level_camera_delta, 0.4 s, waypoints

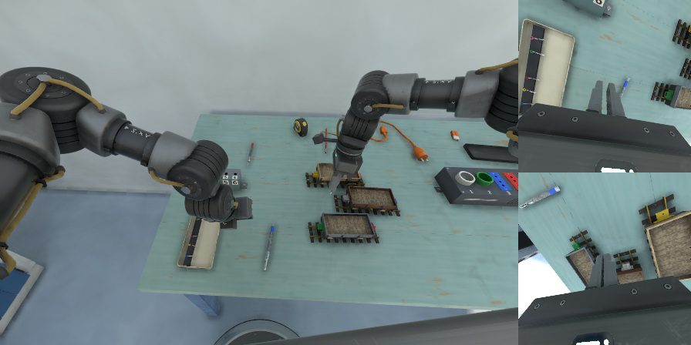R 223 542 406, -11 98 -19, 23 21 95, 1. L -56 558 311, 19 92 35, 98 -20 -2, 9. Base. Head -6 50. Camera 1486, 0 76 64, 100 0 0

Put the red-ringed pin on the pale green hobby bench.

R556521511521483490503 L474509496487463503501 B500500501 E504499
